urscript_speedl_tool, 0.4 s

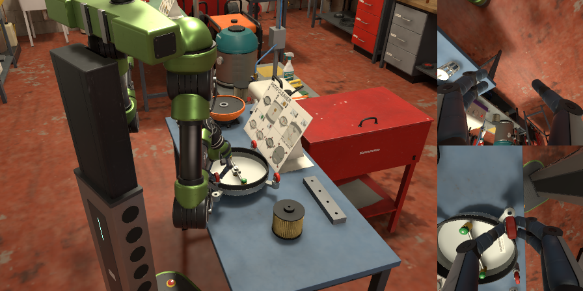R -21 930 1202, -8 100 -2, -96 -8 -28, 13, tips 0 -15 145, 12 15 147, -12 15 146. L -485 829 1756, 4 99 15, -92 -2 38, 74, tips 0 46 146, 12 -45 147, -12 -45 146. Base. Camera 1099, -1 55 84, 100 2 0

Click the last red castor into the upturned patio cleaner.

speedl(in_tool([0.001, 0.002, 0.006, 0.01, 0.01, 0.00]), a=5) # right
rq_move(254) # right
set_thumb([0.000, 0.000, 0.000]) # right
set_index([0.000, 0.000, 0.000]) # right
set_middle([0.000, 0.000, 0.000]) # right
speedl(in_tool([0.000, 0.000, 0.000, 0.00, 0.00, 0.00]), a=5) # left
rq_move(104) # left
set_thumb([0.000, 0.000, 0.000]) # left
set_index([0.000, 0.000, 0.000]) # left
set_middle([0.000, 0.000, 0.000]) # left
set_base([0.000, 0.000, 0.000])
